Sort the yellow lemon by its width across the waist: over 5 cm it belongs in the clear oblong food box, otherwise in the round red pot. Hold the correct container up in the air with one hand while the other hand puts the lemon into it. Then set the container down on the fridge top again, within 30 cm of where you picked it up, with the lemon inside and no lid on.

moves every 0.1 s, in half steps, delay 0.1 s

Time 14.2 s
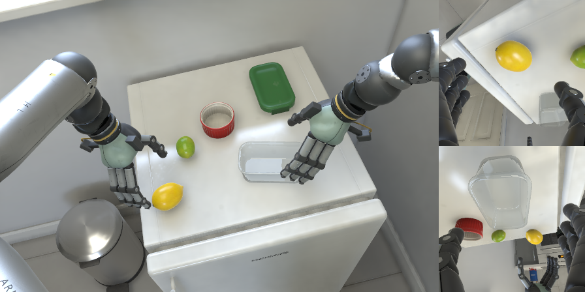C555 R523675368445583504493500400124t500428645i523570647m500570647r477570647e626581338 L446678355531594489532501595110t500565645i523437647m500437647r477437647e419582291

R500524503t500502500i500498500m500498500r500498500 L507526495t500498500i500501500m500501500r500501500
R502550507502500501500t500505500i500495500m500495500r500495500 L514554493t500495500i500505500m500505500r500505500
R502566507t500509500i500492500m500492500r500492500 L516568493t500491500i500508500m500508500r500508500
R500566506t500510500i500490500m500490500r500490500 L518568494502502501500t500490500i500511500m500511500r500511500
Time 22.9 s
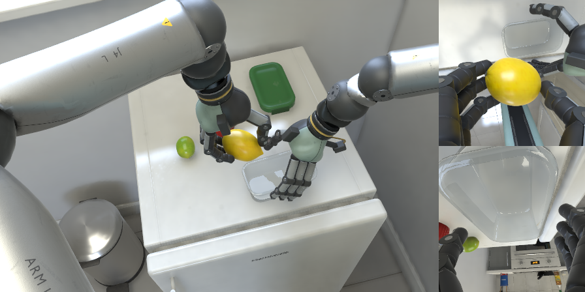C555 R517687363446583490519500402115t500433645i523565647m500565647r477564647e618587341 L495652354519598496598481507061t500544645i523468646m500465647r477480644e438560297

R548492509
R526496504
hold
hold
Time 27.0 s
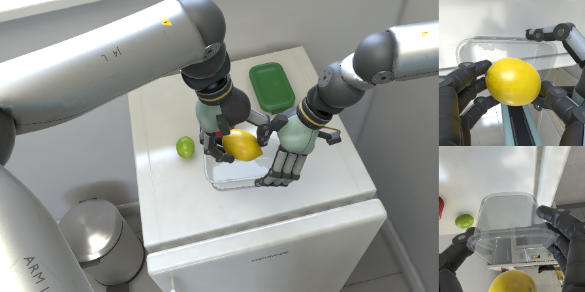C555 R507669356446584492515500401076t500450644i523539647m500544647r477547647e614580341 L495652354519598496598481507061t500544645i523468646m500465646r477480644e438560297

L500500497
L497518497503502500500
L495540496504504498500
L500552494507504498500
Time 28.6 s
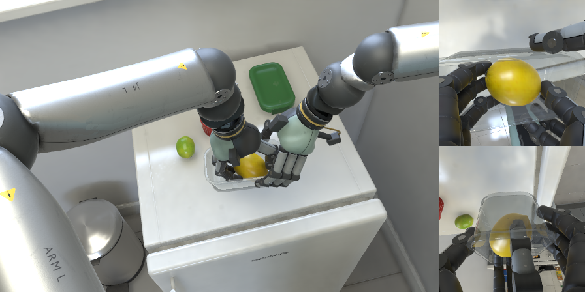C555 R507670356446584492515500401076t500450644i523539647m500544647r477547647e613580341 L499672354518598503598482497062t500544645i523467647m500465646r477480644e437569302

Lr500499500
Lt500501500i500499500r500498500
Lm500499500
Lt500502500i500497500m500497500r500496500
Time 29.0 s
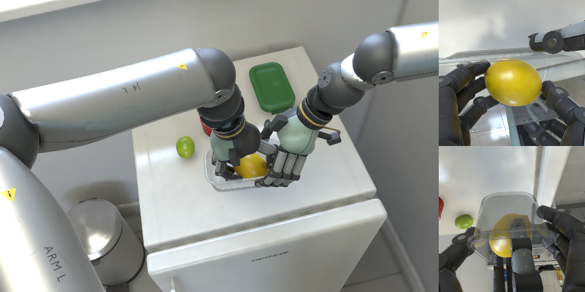C555 R507670356446584492515500401076t500450644i523539647m500544647r477547647e613580341 L499672354518598503598482497066t500547645i523465647m500463646r477479644e437569302

Lt500506500i500491500m500492500r500490501
Lt500507500i500487499m500491500r500485501
Lt500505500m500494500r500483502
Lt500501500i500496500m500498500r500484501
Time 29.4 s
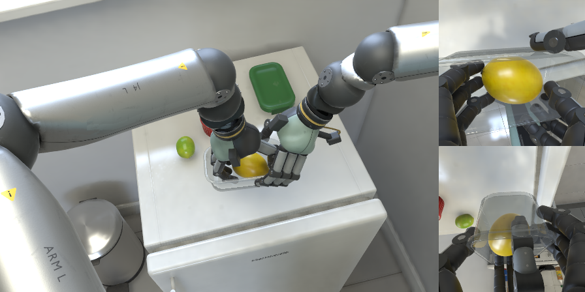C555 R507669356446584492515500401076t500450644i523539647m500544647r477547647e613580341 L499672354518598503598482497080t500553645i523454646m500455647r477466646e437570302

Lt500498500
L498496499t500497500i500502500r500494500
L488478498496496499500t500496500
L480456499494492498500t500496500i500501500
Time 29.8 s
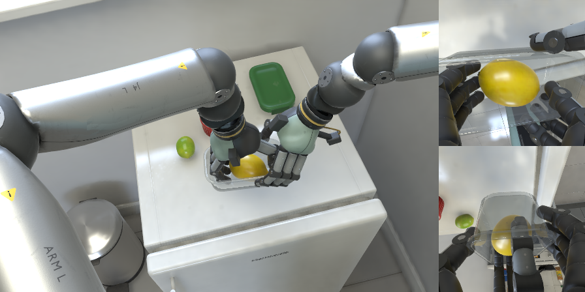C555 R507670356446584492515500401076t500450644i523539647m500544647r477547647e613580341 L498670354518598502598482498078t500551645i523455646m500455647r477456646e437569301

L480434499491490498500t500496500
R504498498 L479422498490490499500
R515502510 L465422489493494499500
R529508522 L445438475494496500500
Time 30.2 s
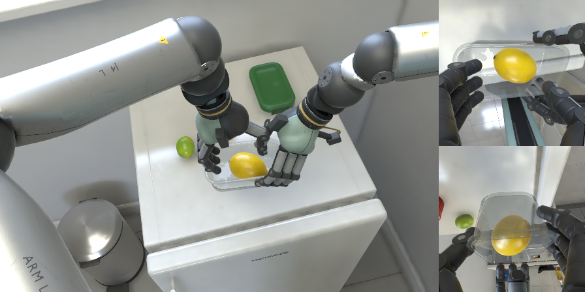C555 R508670357446584492515500401076t500450644i523539647m500544647r477547647e614580341 L492655353519598498598481506075t500547645i523455647m500455647r477455646e434562296

R534528528e513514500 L432460466
R534548528e509522502 L429474463
R526564522 L439482467e467490462
R518572516 L451486474e478490471
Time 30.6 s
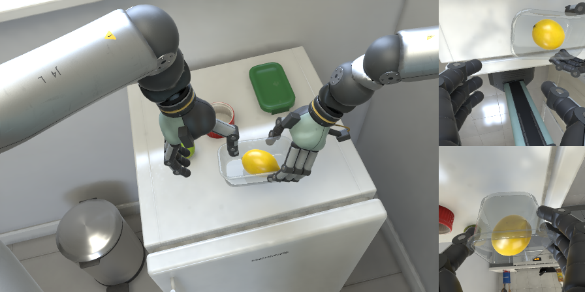C555 R514680363446584491515500401076t500450644i523539647m500544647r477547647e616585341 L477649346519598497598481507074t500547645i523455647m500455647r477455646e425559285

R512568508 L475492486
R509556502 L495498493
R506544500
R503528500
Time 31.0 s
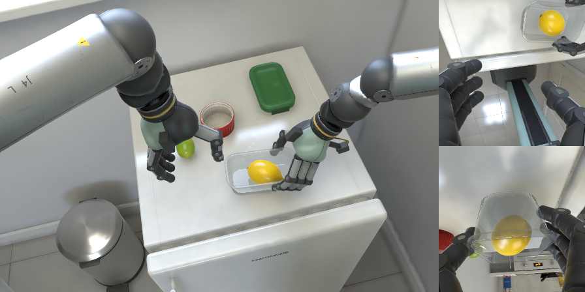C555 R516693365446584491515499401076t500450644i523539647m500544647r477547647e615593343 L474648345519598496598481507074t500547645i523455647m500455647r477455646e423558283

R500512497502500501500
R500502497
hold
hold
Rt500512501i500495499m500490499r500488499
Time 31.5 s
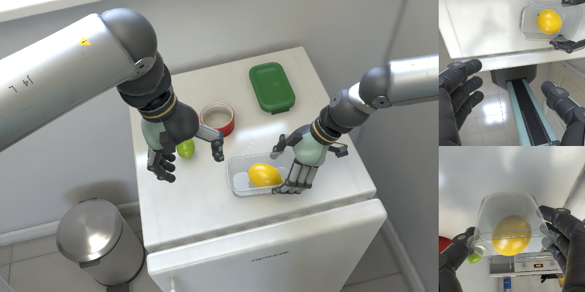C555 R516695365446584492515500401077t500450644i523539647m500544647r477547647e614594343 L474648345519598496598481507074t500547645i523455647m500455647r477455646e423558283

Rt500504501i500498500m500497500r500496500
Rt500499500i500501500m500501500r500501500
hold
Ri500501500m500501500
Rt500501500i500501500r500501500
Rt500498500i500503500m500503500r500502500
Rt500494500i500509500m500508500r500507500
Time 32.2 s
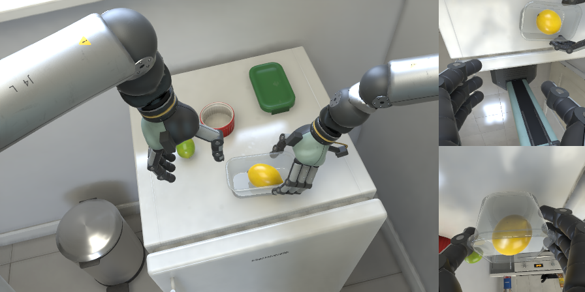C555 R516695365446584492515500401082t500447644i523541647m500546647r477550647e614594343 L474648345519598496598481507074t500547645i523455647m500455647r477455646e423558283

Rt500489500i500517500m500512500r500510500
Rt500488500i500518500m500512500r500511500
Rt500488500i500515499m500511499r500510499
Rt500494500r500505499
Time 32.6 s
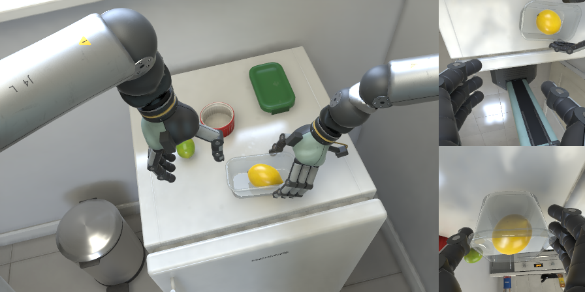C555 R516695365446583492515500401104t500437645i523558647m500558647r477560647e614594343 L474648345519598496598481507074t500547645i523455647m500455647r477455646e423558283

Rt500499501i500504500r500502500
Rt500502500
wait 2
R501496498
R501480498
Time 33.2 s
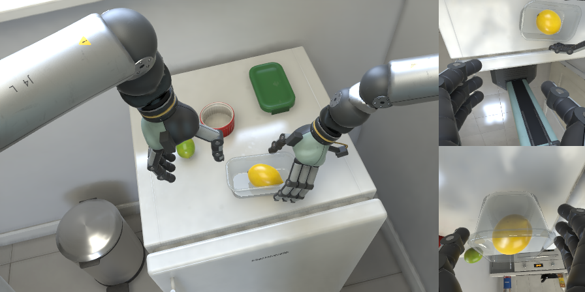C555 R516695365446584492515500401111t500435645i523564647m500563646r477564647e614594343 L474648345519598496598481507074t500547645i523455647m500455647r477455646e423558283

R500460497
R500440497
R503428497
R503420497
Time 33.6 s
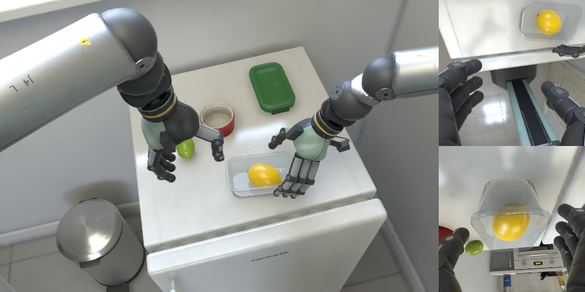C555 R516685365445583492515500401111t500435645i523564647m500563646r477564647e617588341 L474648345519598496598481507074t500547645i523455647m500455647r477455646e423558283

R500418497e506452490
R501432498
R500448500
R500472497
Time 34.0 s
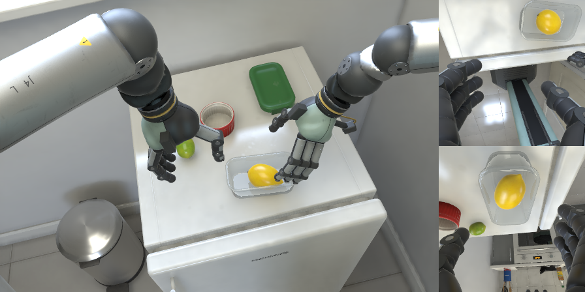C555 R516670365445583492515500401111t500435645i523564647m500563646r477564647e620579339 L474648345519598496598481507074t500547645i523455647m500455647r477455646e423558283

R500490497
hold
R501498498
hold
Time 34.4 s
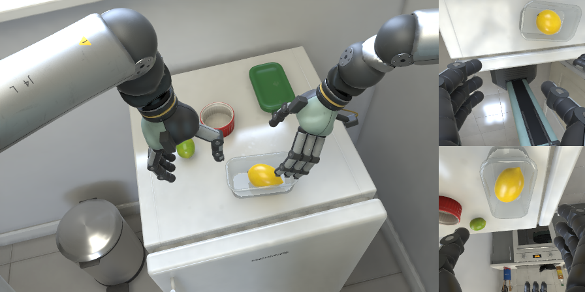C555 R516668365446583492515500401111t500435645i523564647m500563646r477564647e620579339 L474648345519598496598481507074t500547645i523455647m500455647r477455646e423558283

hold
hold
hold
hold
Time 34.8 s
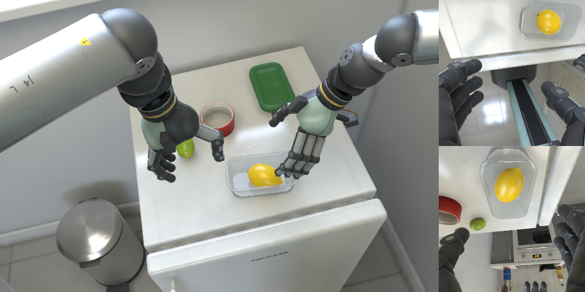C555 R516668365446583492515500401111t500435645i523564647m500563646r477564647e620579339 L474648345519598496598481507074t500547645i523455647m500455647r477455646e423558283

hold
hold
hold
hold
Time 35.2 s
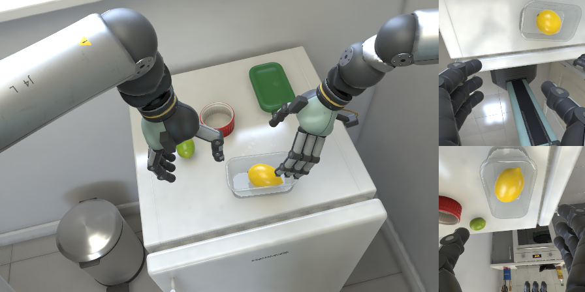C555 R516668365446583492515500401111t500435645i523564647m500563646r477564647e620579339 L474648345519598496598481507074t500547645i523455647m500455647r477455646e423558283

done
